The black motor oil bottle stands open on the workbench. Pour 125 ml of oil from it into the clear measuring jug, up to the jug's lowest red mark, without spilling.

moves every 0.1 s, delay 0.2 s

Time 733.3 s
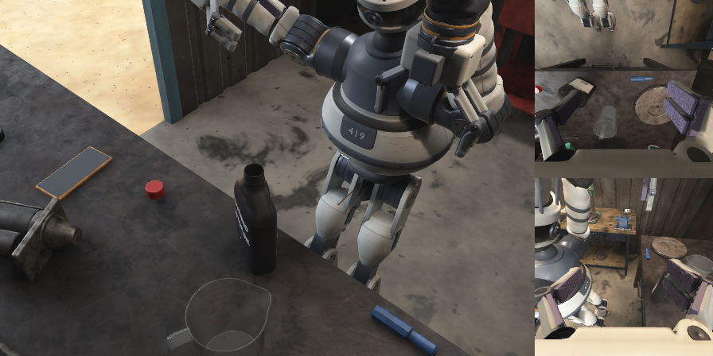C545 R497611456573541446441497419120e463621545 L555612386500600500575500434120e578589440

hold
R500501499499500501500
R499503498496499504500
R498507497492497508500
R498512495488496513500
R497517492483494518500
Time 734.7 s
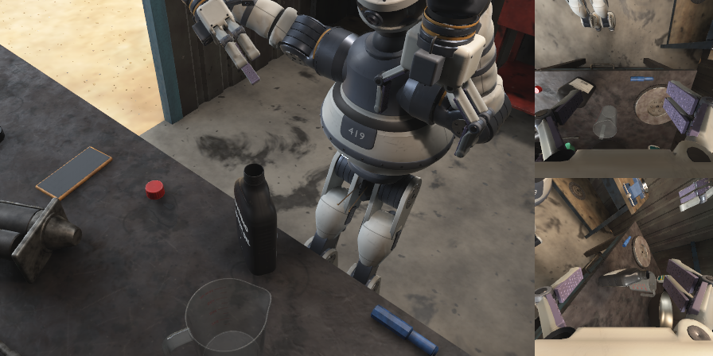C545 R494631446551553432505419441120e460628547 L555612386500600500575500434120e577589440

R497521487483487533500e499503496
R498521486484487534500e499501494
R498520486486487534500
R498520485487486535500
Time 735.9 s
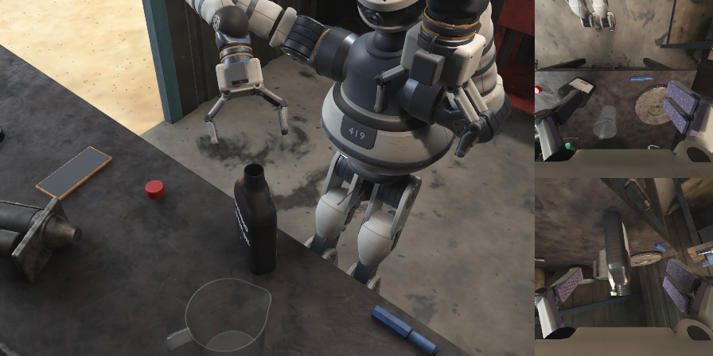C545 R492654428514561422599494514120e459624535 L555612386500600500575500434120e577589440

hold
hold
hold
hold
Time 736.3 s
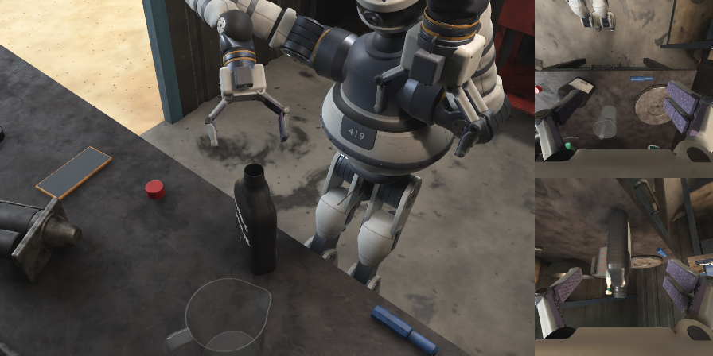C545 R492654427512561422599500516120e458624534 L555612386500600500575500434120e577589440

R499503493499500500500
R499506485497500500500
R499510473494501499500
R500514464492501499486
R502518460492500499500
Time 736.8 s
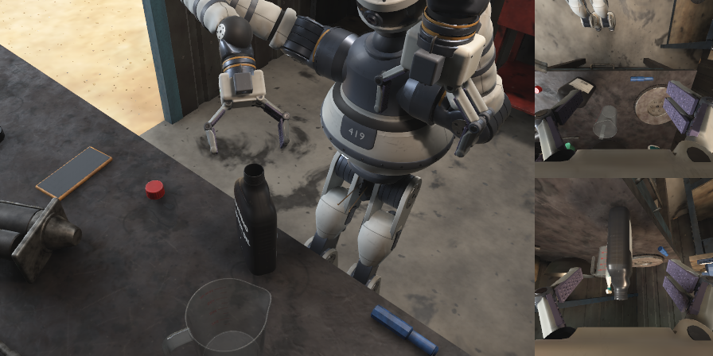C545 R492657421512558420599500515120e458623529 L555612386500600500575500434120e577589440

R503520461494500499479e496512463
R504519468496500499500e497514467
R504515475497500499500
R502510483
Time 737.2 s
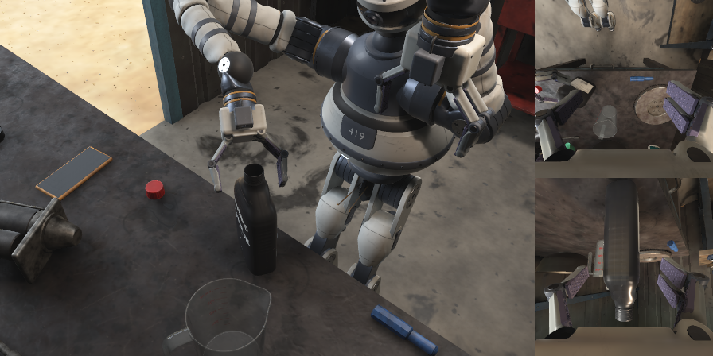C545 R493665405513552415599500515099e457626514 L555612386500600500575500434120e577589440

R501506490499501500460
R500503495499501500460
R500502497499500500460
R500500499500500500460
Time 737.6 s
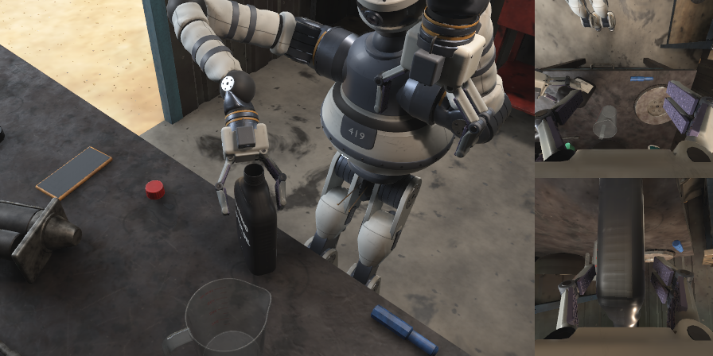C545 R494668400513550415599500515065e457629509 L555612386500600500575500434120e577589440

R500500500500500500460
R500500500500500500460
R500500500500500500490
R500500500500500500490
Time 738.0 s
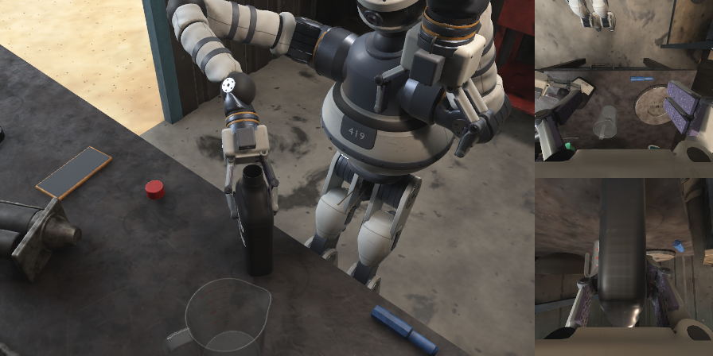C545 R494668400513550415599500515057e457629509 L555612386500600500575500434120e577589440

R500500500500500500490
hold
hold
R499494500
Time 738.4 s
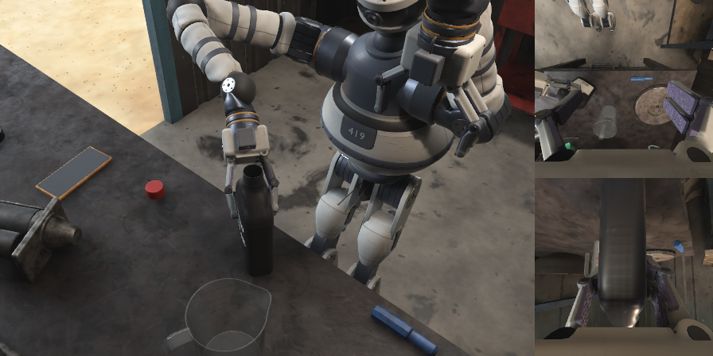C545 R494668400513550415599500515057e457629509 L555612386500600500575500434120e577589440

R499487498
R495475494499501502500
R490467488500502504500
R480466477500503507500
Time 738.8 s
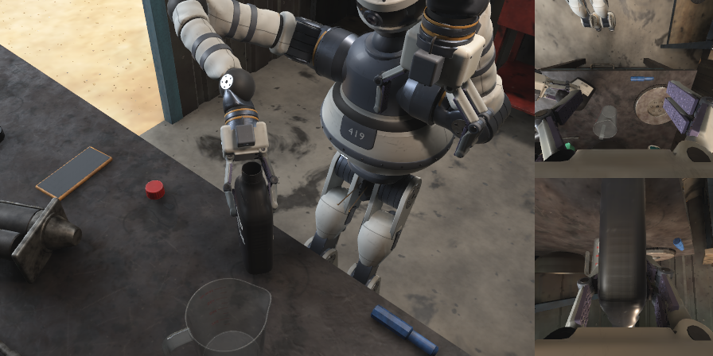C545 R493663399512551415599501514057e458625509 L555612386500600500575500434120e577589440

R472472468500504510500
R466482462501505512500e513495471
R463488459501506513500e514500465
R463495458501507513500e516504463
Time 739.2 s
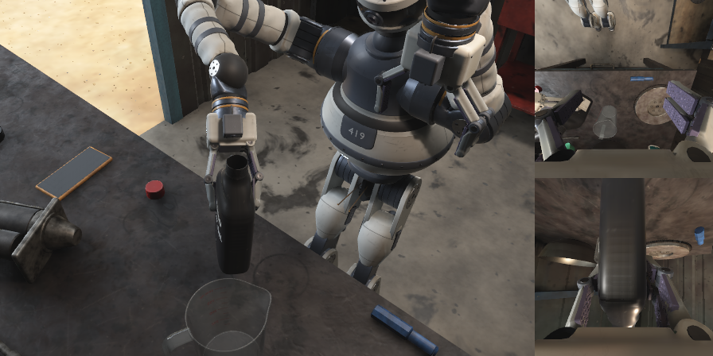C545 R482652387501554416599514510057e465618500 L555612386500600500575500434120e577589440

R463498459501507514500
R465499461501507516500
R468501465502507517500
R473501470503506519500
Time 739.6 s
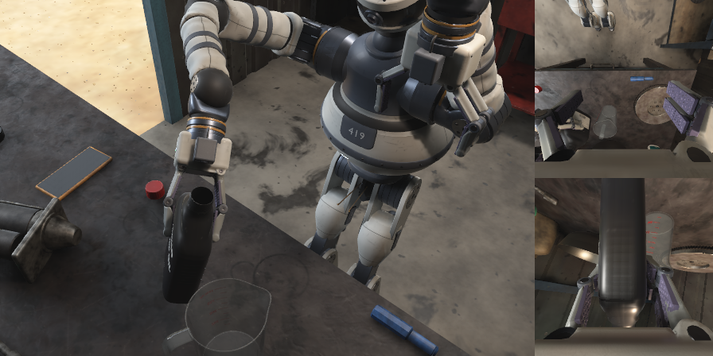C545 R467651369483556419595533502057e472620484 L555612386500600500575500434120e577589440

R479500476503506519500
R485501483503505519500
R490501488503505519500
R495501493504504519500
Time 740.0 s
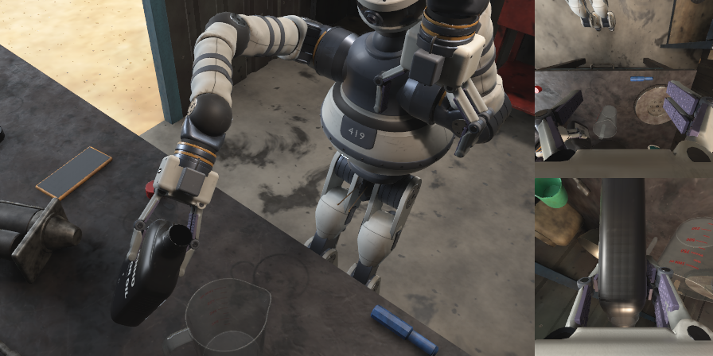C545 R458652359463553424583556498057e483624470 L555612386500600500575500434120e577589440

R499501497504504519500e515502488
R500502499504504518500
R500503500505503518500
R500501500505502518500
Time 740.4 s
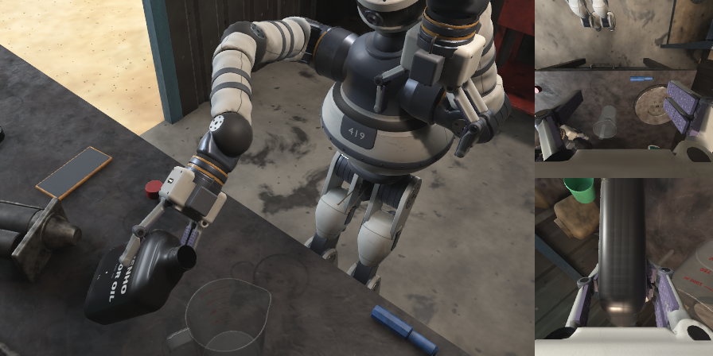C545 R457652357445545430565576498057e491625465 L555612386500600500575500434120e577589440

R501501500505502518500
R501502500505502517500
R500502501505501517500
R499501501505501515500
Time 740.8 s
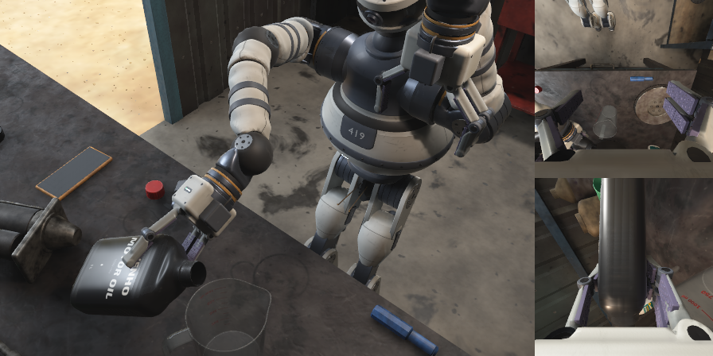C545 R457653356433535435544590502057e497626461 L555612386500600500575500434120e577589440

R499501501505501513500
R500500501504500510500
R500501500503500508500
R499500501502500506500
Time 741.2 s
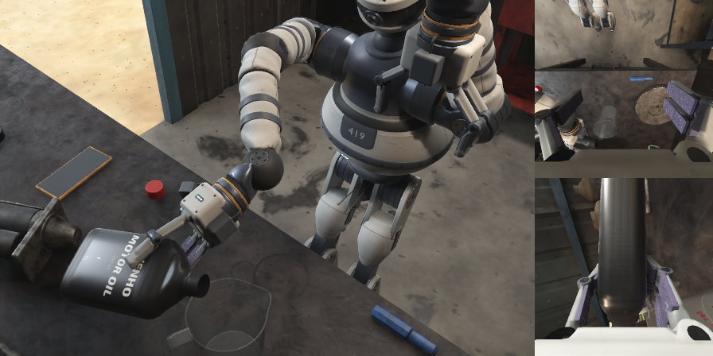C545 R457654357427526437527596508057e500627459 L555612386500600500575500434120e577589440

R500500500501500504500
hold
R500500500500500502500
hold
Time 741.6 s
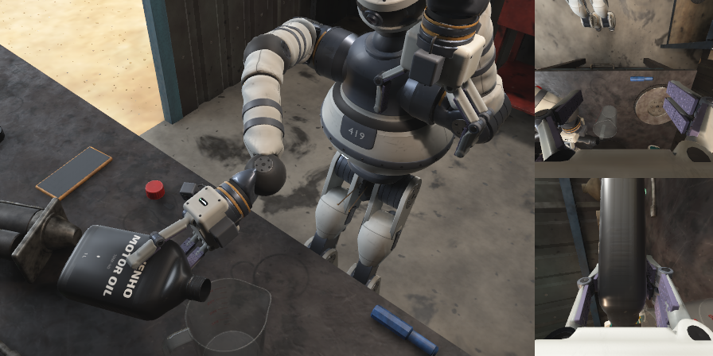C545 R456654357425523438521597510057e501628459 L555612386500600500575500434120e577589440

hold
hold
hold
hold
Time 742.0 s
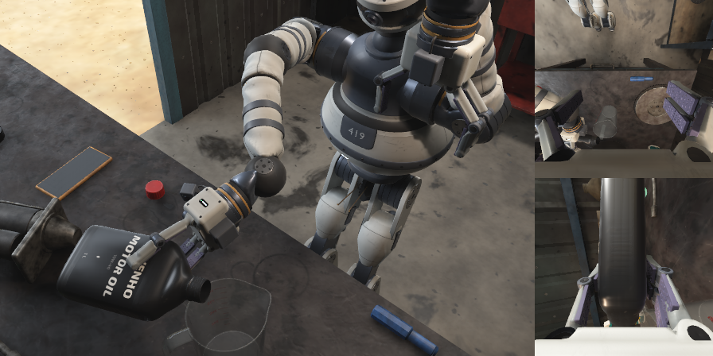C545 R456655357425523438521597510057e501628459 L555612386500600500575500434120e577589440

hold
hold
hold
hold
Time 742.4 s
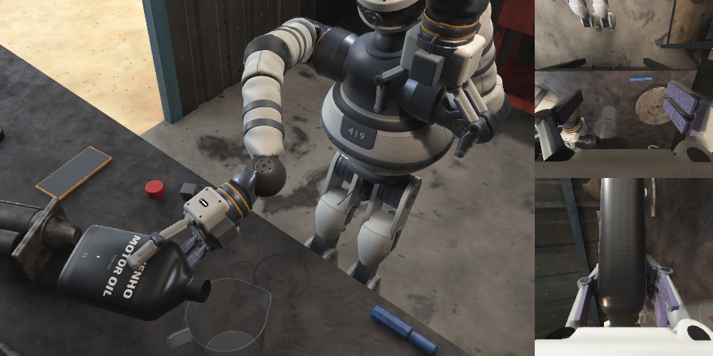C545 R456655357425523438521597510057e501628459 L555612386500600500575500434120e577589440

hold
hold
R501498500501500502500
R501496500502500504500
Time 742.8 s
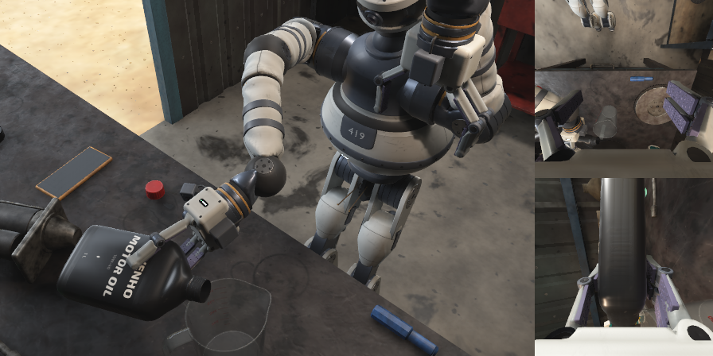C545 R456655357425523438521597510057e501628459 L555612386500600500575500434120e577589440

R501495500502500506500
R500494500502500507500
R500495501502500507500
R501495501502500506500
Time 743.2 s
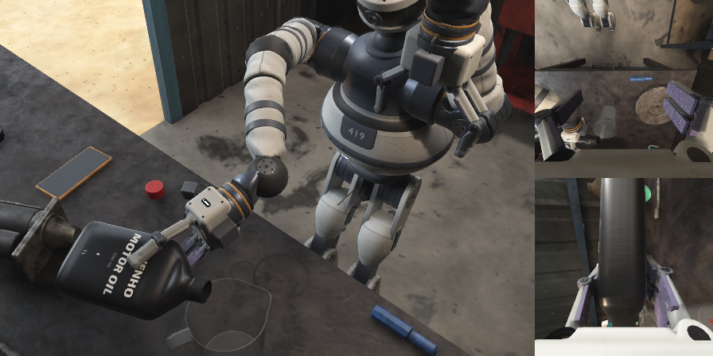C545 R456653357423519438513598514057e502628458 L555612386500600500575500434120e577589440

hold
hold
hold
hold
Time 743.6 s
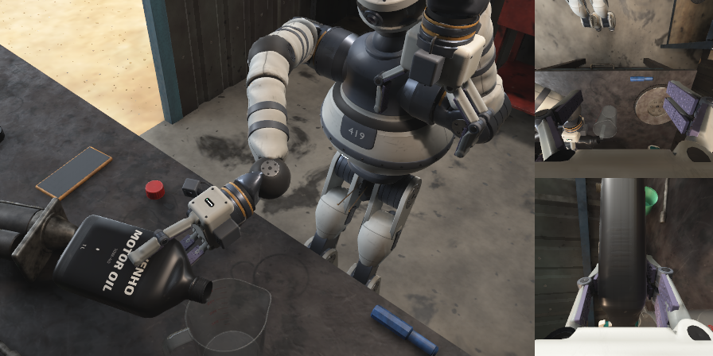C545 R457652357423517439510598515057e503628458 L555612386500600500575500434120e577589440

hold
R500498500500500501500
R500497500500500502500
R500497500500500503500
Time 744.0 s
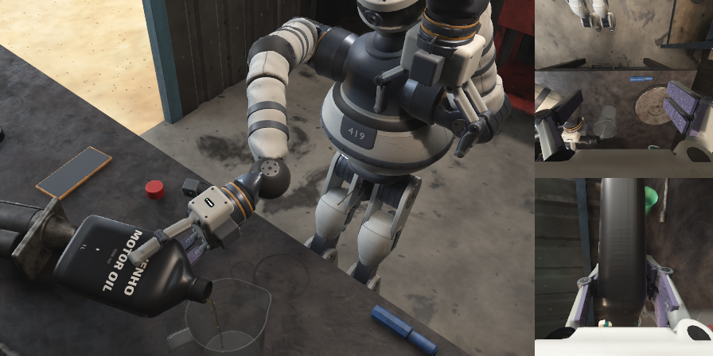C545 R457652357423517439510598515057e503628458 L555612386500600500575500434120e577589440

hold
hold
R501499500500500501500
hold
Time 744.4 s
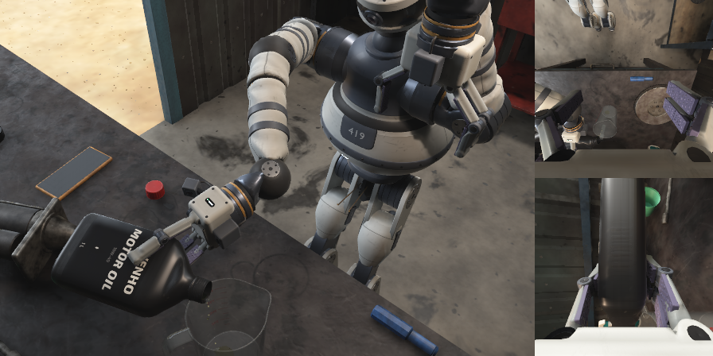C545 R457651357423516439507598516057e503628458 L555612386500600500575500434120e577589440

hold
hold
hold
hold
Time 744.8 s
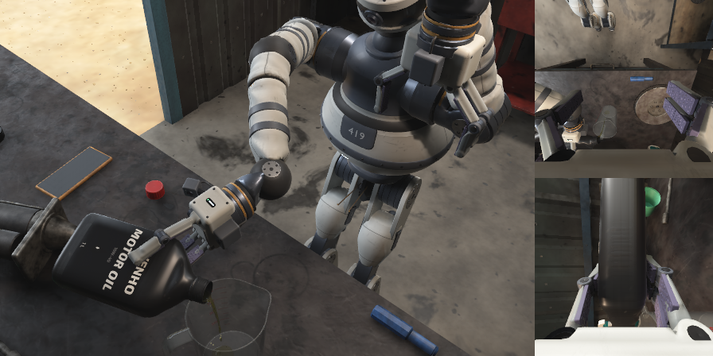C545 R457651357422515439507598516057e503628458 L555612386500600500575500434120e577589440

R500498500500500501500
R500497500501500502500
R500497500501500503500
R501497500500500503500
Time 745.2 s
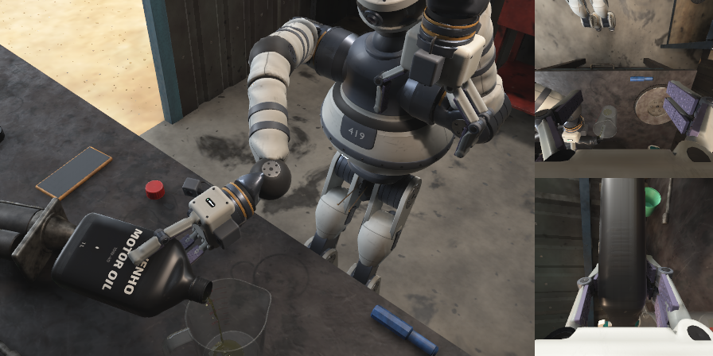C545 R457651357422515439506598517057e503628458 L555612386500600500575500434120e577589440

R501497500500500502500
hold
hold
hold
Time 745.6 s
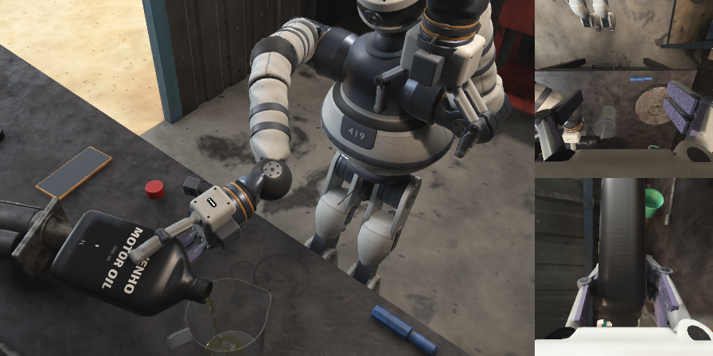C545 R457650357422514439504598517057e504628458 L555612386500600500575500434120e577589440

hold
hold
hold
R500499501500500501500
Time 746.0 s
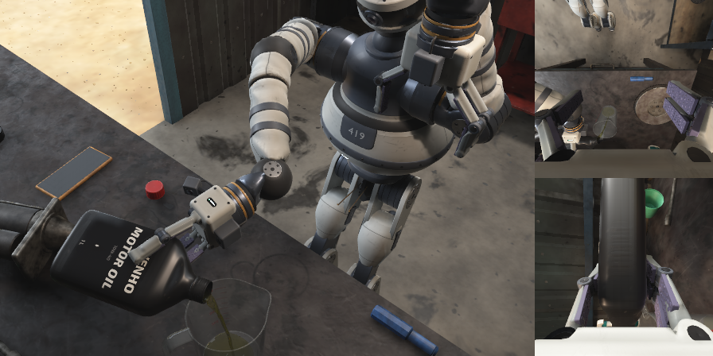C545 R457650357422514439504598517057e504628458 L555612386500600500575500434120e577589440

hold
hold
hold
hold
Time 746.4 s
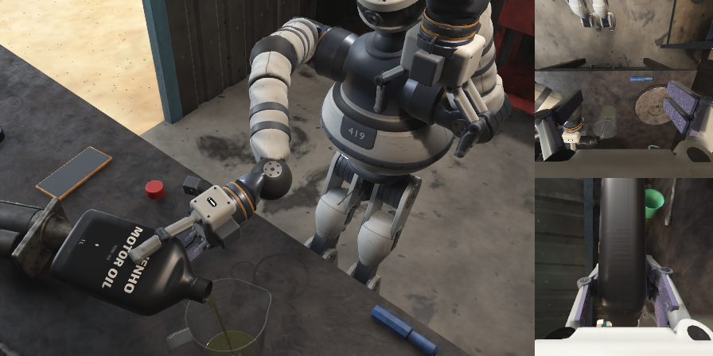C545 R457650357422514439504598517057e504628458 L555612386500600500575500434120e577589440

hold
hold
hold
R500498500500500501500
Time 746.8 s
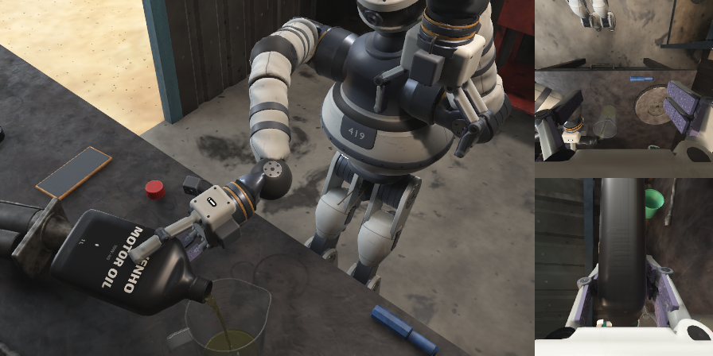C545 R457650357422514439504598517057e504628458 L555612386500600500575500434120e577589440

hold
R501499500500500501500
R501499500
hold
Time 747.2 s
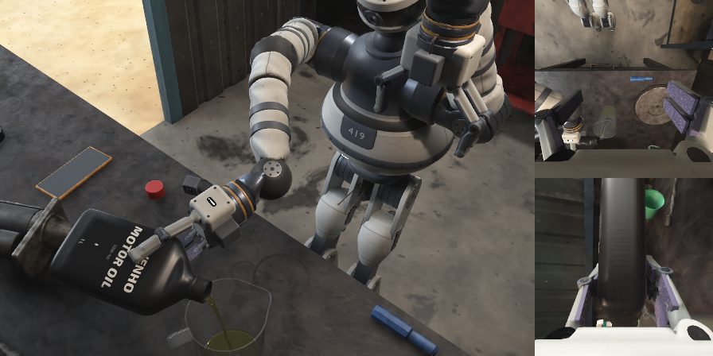C545 R457650357422514439503598518057e504628458 L555612386500600500575500434120e577589440

hold
hold
R500499500500500501500
hold
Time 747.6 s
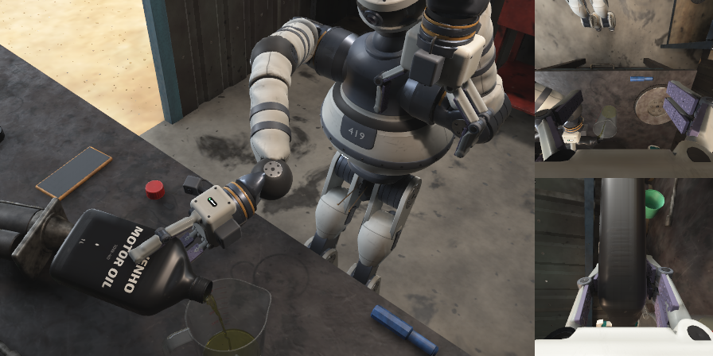C545 R457650357422513439503598518057e504628458 L555612386500600500575500434120e577589440

hold
hold
hold
hold
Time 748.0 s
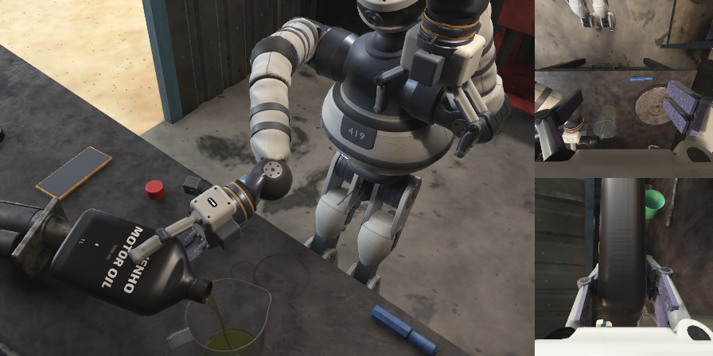C545 R457650357422513439503598518057e504628458 L555612386500600500575500434120e577589440

hold
hold
Re496502500
R501498500500500501500
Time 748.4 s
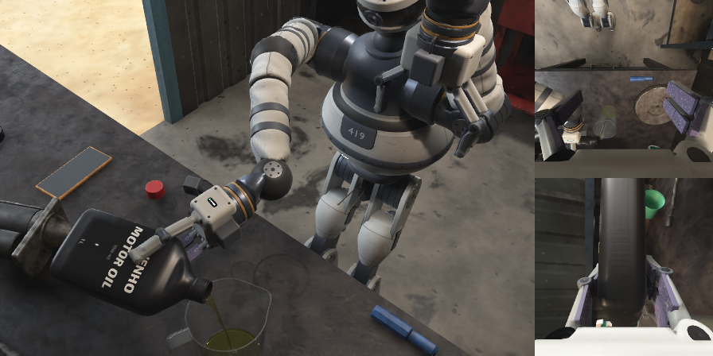C545 R457650357422513439503598518057e504628458 L555612386500600500575500434120e577589440

hold
Re495503500
hold
hold
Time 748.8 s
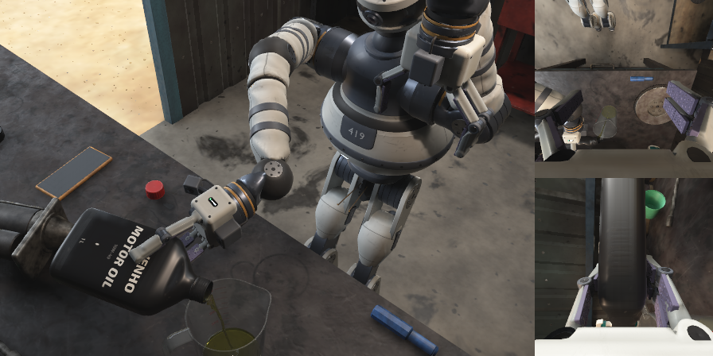C545 R457650357422513439502598518057e502629458 L555612386500600500575500434120e577589440

hold
hold
hold
hold
